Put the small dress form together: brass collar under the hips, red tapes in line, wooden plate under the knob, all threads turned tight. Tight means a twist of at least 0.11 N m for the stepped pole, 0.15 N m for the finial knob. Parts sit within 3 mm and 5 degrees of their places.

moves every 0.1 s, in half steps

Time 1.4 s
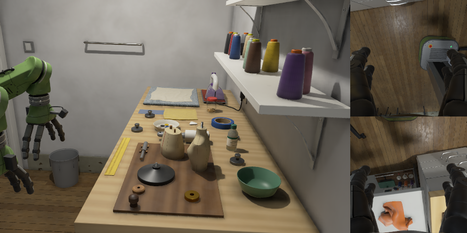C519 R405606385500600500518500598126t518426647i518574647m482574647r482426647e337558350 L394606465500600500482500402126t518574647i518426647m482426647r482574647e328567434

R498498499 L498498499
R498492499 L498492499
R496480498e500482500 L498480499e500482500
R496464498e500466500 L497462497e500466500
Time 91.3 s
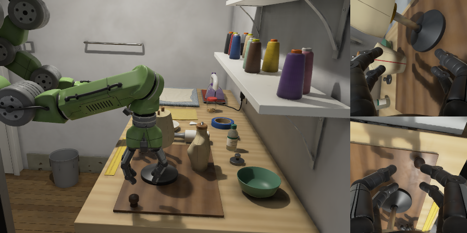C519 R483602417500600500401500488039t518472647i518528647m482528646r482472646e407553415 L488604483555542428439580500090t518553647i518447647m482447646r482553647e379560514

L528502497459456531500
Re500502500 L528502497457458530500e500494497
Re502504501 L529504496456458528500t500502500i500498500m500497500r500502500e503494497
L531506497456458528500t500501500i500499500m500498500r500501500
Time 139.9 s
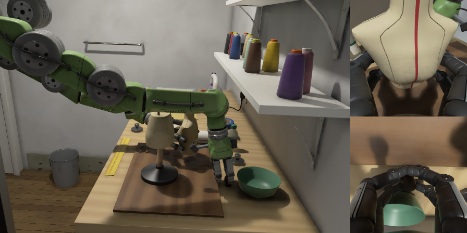C519 R543620447520598501497500600000t519493641i518503639m482518645r482483645e456543430 L515604485585528454453499412086t518553647i518451646m482455646r482546647e390558513

Rt500508496i500488494m500466483r500533483
Rt500502499i500497499m500475489r500524489
Rt500495502i500506503m500484495r500515495
Rt500489504i500515506m500494499r500505499
R494500498t500489504i500516506m500496500r500503500
Rt500503498i500496497m500480492r500519492
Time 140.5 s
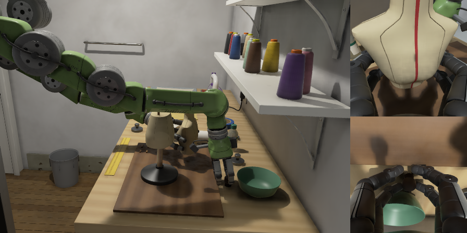C519 R543620447520598501497500600016t519483645i518515645m482519646r482481646e456543430 L515604485585528454453499412086t518553647i518451646m482455646r482546647e390558513

Rt500520490i500473484m500464480r500536481
Rt500527484i500463475m500455470r500544471 Lt501461495i499553485m499552482r499449482
Rt500518489i500475484m500456471
Rt500517490i500478486m500456472r500543472 Li499553485m499553482r499449482
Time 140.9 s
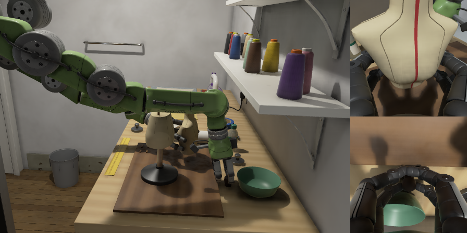C519 R543620447520598501497500600000t519493640i518502638m482518645r482483645e456543430 L515604485585528454453499412086t519553647i518451646m482455646r482546647e390558513

hold
Ri500478486
hold
Rt500515492i500481488m500459475r500540476
Rt500508496i500489494m500466483r500533483
Rt500502499i500497499m500475489r500524489
Rt500495501i500506503m500484494r500515494
Rt500489504i500515506m500494499r500505499
Rt500489504i500517506m500496500r500503500
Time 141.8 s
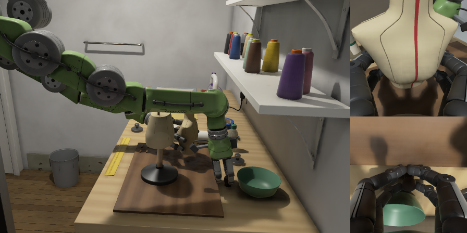C519 R543620447520598501497500600005t519487643i518508642m482519646r482481646e456543430 L515604485585528454453499412086t519553647i518451646m482455646r482546647e390558513

Rt500504498i500496498m500479492r500520492
Rt500521489i500472484m500463479r500537480
Rt500527484i500463475m500455470r500544471
Rt500517490i500476483m500456471
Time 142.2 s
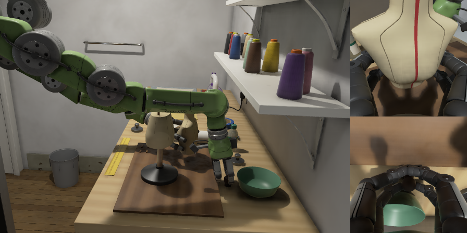C519 R543620447520598501497500600000t519493640i518503638m482518645r482482645e456543430 L515604485585528454453499412086t519553647i518451646m482455646r482546647e390558513

Rt500511495i500485491m500463479r500537479
Rt500504498i500493497m500471486r500529486
Rt500498501i500502502m500479492r500520492
Rt500491504i500511505m500489497r500511497
Rt500487505i500518507m500497500r500503500
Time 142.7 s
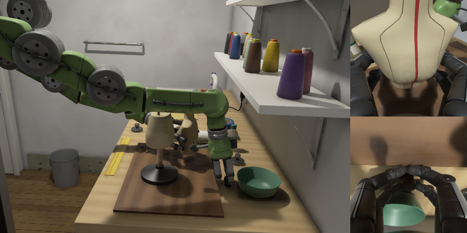C519 R543620447520598501497500600001t519489642i518506641m482518646r482482646e456543430 L515604485585528454453499412086t519553647i518451646m482455646r482546647e390558513

Rt500495502i500507503m500489496r500511497
Rt500513494i500483491m500471486r500529486
Rt500527485i500464476m500456472r500543472
Rt500524486i500468478m500456471r500544471
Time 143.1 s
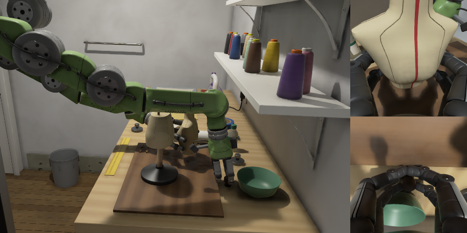C519 R543620447520598501497500600000t519493640i518503638m482518646r482482645e456543430 L515604485585528454453499412086t519553647i518451646m482455646r482546647e390558513

Rt500517491i500478486r500543472
hold
Ri500478486m500457472
hold
Ri500478486m500458473r500542473
Rt500511494i500485491m500464480r500536480
Rt500504498i500493497m500472487r500528487
Rt500497501i500502502m500481493r500519493
Rt500491503i500511505m500491497r500509497
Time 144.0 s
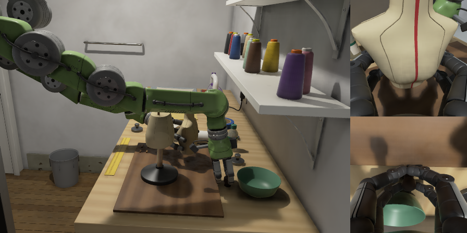C519 R543620447520598501497500600000t519491642i518505640m482518646r482482646e456543430 L515604485585528454453499412086t519553647i518451646m482455646r482546647e390558513

Rt500488504i500517506m500497499r500503499
Rt500496502i500507503m500489497r500511497
Rt500513494i500483491m500471487r500528487
Rt500525486i500465478m500457474r500542474
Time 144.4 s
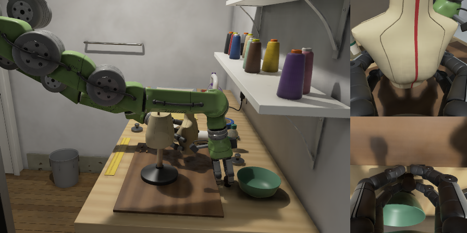C519 R543620447520598500497500600000t519492641i518505640m482518646r482482646e456543430 L515604485585528454453499412086t519553647i518451646m482455646r482546647e390558513

R493486499t500523486i500468478m500456471r500544471
R488466498t500517490i500477485m500457472r500543472
R490462500500498500500t500516491i500478486r500543473
Rt500517491
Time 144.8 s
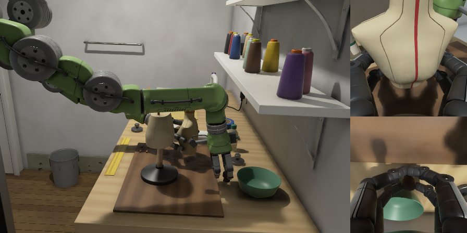C519 R541615447519598501496500600000t519493640i518503639m482517646r482482645e454547430 L515604485585528454453499412086t519553647i518451646m482455646r482546647e390558513

Ri500477486m500458473r500542473
Rt500515491i500479487m500458474r500542474
Rt500510494i500486491m500465480r500535481
R496498499t500503497i500494496m500473487r500527487
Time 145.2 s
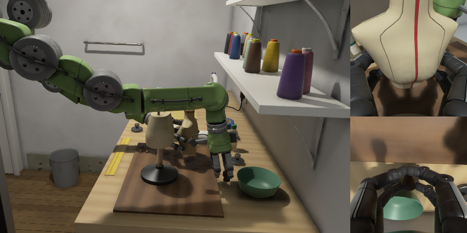C519 R542615447519598501496500600000t519493641i518503639m482518646r482482645e454546430 L515604485585528454453499412086t519553647i518451646m482455646r482546647e390558513

Rt500497501i500503501m500482493r500518493
Rt500490503i500512505m500492497r500508497
Rt500488504i500517506m500497499r500503499
Rt500499500i500501501m500483494r500516494
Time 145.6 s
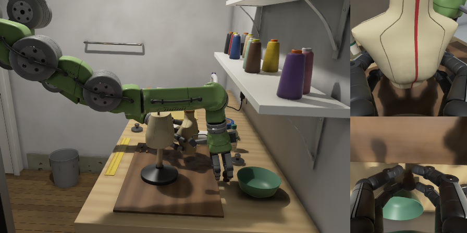C519 R541615447519598501496500600017t519482644i518515644m482519646r482481646e454547430 L515604485585528454453499412086t519553647i518451646m482455646r482546647e390558513

Rt500517492i500477488m500466483r500533483
Rt500528485i500463476m500455471r500544472
Rt500521489i500472481
Rt500512493i500483489m500462477r500539477
Rt500506497i500491496m500470485r500531485
Rt500499500i500500501m500478491r500522491
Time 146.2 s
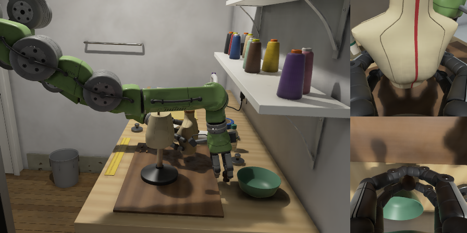C519 R541615447519598501496500600000t519493640i518503639m482517646r482482645e454547430 L515604485585528454453499412086t519553647i518451646m482455646r482546647e390558513

Rt500493503i500509504m500488496r500513496
Rt500487504i500518506m500497499r500503499
Rt500492503i500512504m500493498r500507498
Rt500509496i500488494m500475489r500525489
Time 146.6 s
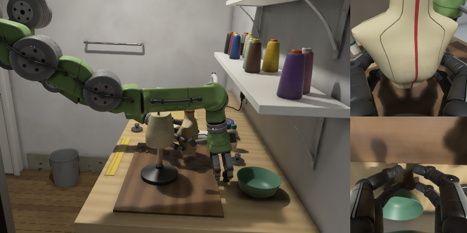C519 R541615447519598501496500600019t519482644i518517645m482519646r482481646e454547430 L515604485585528454453499412086t519553647i518451646m482455646r482546647e390558513

Rt500525487i500466480m500460476r500541476
Rt500526486i500465477m500456471r500544471
Rt500515491i500479486m500458473r500542473
Rt500509495i500488493m500465480r500535481
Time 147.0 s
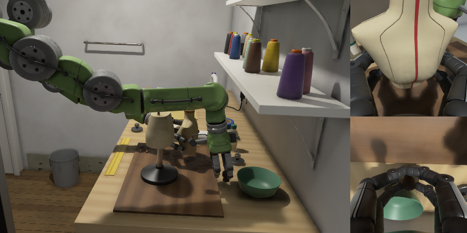C519 R541615447519598501496500600000t519493640i518503638m482517646r482483645e454547430 L515604485585528454453499412086t519553647i518451646m482455646r482546647e390558513

Rt500502498i500496498m500473487r500526487
Rt500496502i500505503m500482493r500517494
Rt500489504i500514506m500492498r500507498
Rt500487504i500518506m500497499r500503499
Rt500498501i500504501m500487495r500513495
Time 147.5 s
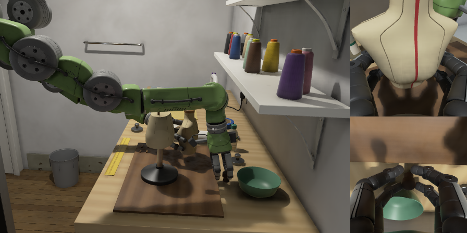C519 R541615447519598501496500600016t519482644i518514644m482519647r482481646e454547430 L515604485585528454453499412086t519553647i518451646m482455646r482546647e390558513

Rt500516493i500479489m500469484r500531485
Rt500529484i500462475m500456471r500544471
Rt500523487i500469480r500544471
Rt500513493i500482490m500460476r500540476
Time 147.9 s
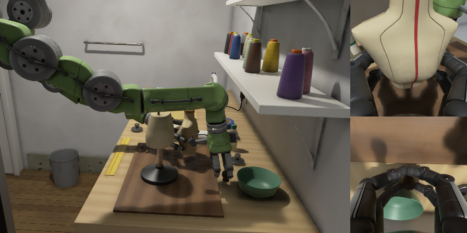C519 R541615447519598501496500600000t519493640i518502637m482517645r482483645e454547430 L515604485585528454453499412086t519553647i518451646m482455646r482546647e390558513

Rt500507497i500491496m500468483r500532483
Rt500500499i500499501m500476490r500523490
Rt500494502i500508504m500486495r500514495
Rt500488504i500517506m500496499r500504499
Rt500488504i500517506m500497499r500503499
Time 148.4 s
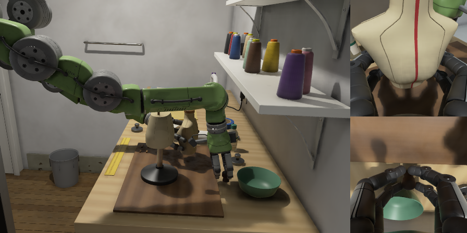C519 R541615447519598501496500600002t519489641i518507641m482518646r482482646e454547430 L515604485585528454453499412086t519553647i518451646m482455646r482546647e390558513

Rt500506498i500493497m500478491r500522491
Rt500523489i500469482m500462478r500538478
Rt500528485i500463475m500456471r500544471
Rt500517490i500477484
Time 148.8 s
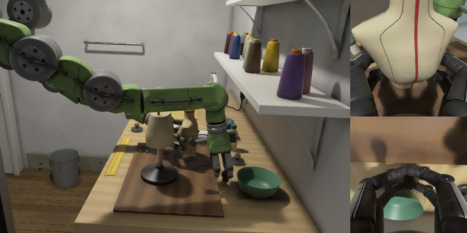C519 R541615447519598501496500600000t519493640i518503638m482516645r482484645e454547430 L515604485585528454453499412086t519553647i518451646m482455646r482546647e390558513

Rt500510495i500487493m500465480r500535480
Rt500506498i500493497m500485493r500515493
Rt500499501i500501502m500494498r500506498
Rt500488506i500516509m500512506r500488506
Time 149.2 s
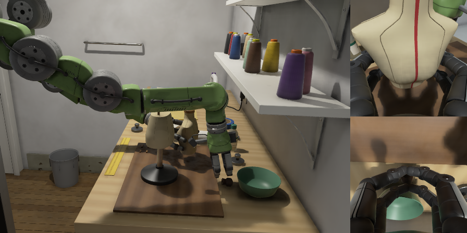C519 R541615447519598501496500600000t519492641i518504639m482506642r482495641e454547430 L515604485585528454453499412086t519553647i518451646m482455646r482546647e390558513

Rt500485505i500516507m500510505r500489505
Rt500496501i500502501m500498500r500502500
Rt500498501i500503501m500504501r500496501
Ri500501501r500497501
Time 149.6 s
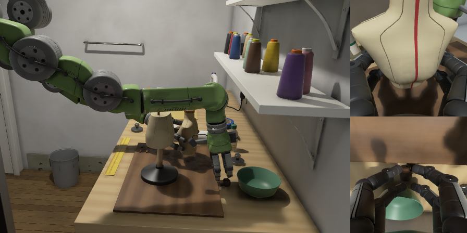C519 R541615447519598501496500600015t519482645i518514645m482510645r482489645e454547430 L515604485585528454453499412086t519553647i518451646m482455646r482546647e390558513

Rt500499502i500503502m500505502
Rt500502501r500498501
Rt500503500i500499500
Rt499506497i500490496m500490496r500510496
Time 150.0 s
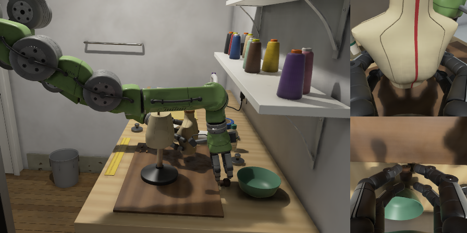C519 R541615447519598501496500600018t519483647i518516647m482516647r482484646e454547430 L515604485585528454453499412086t519553647i518451646m482455646r482546647e390558513

R496494499t499501500i500499500m500499500r500501500
R493476499t500505498i500493497m500492497r500507497
R488460498498496499500t500508498i500490496m500490496r500510496
R487466497497474495500t500506498i500493497m500493497r500507497
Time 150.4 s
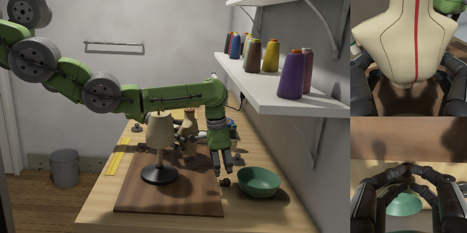C519 R541612447520598501496500600007t518487645i518510644m482509644r482491644e452548430 L515604485585528454453499412086t519553647i518451646m482455646r482546647e390558513

R491482495495452491500t500498501i500503501m500504501r500496501
R492490494492438491500t500493502i500511504m500510503r500491503
R494492495489434491500t500493502i500511504m500510503r500490503
R494494495486434491500t500494501i500508502m500508502r500492502
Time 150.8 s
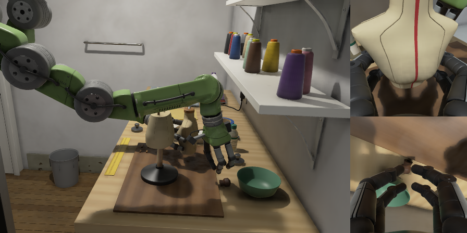C519 R540608446525597504456507590013t518485646i518514646m482514646r482486645e448554428 L515604485585528454453499412086t519553647i518451646m482455646r482546647e390558513

R497494495485434493500t500497501
R497494497482434493500
R497498497482434493500t500497500i500503500m500503500r500497500
R497498500482432493500t500498500
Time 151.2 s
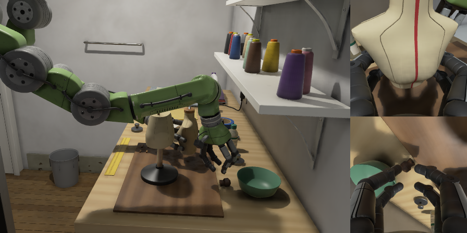C519 R539608445528596506420520557021t518481646i518518646m482518646r482482646e446556427 L515604485585528454453499412086t519553647i518451646m482455646r482546647e390558513

R498496499481434495500
R497498500478434495500
R497500500478434495500t500498500i500502500m500502500r500498500
R497500500480434496500m500502500
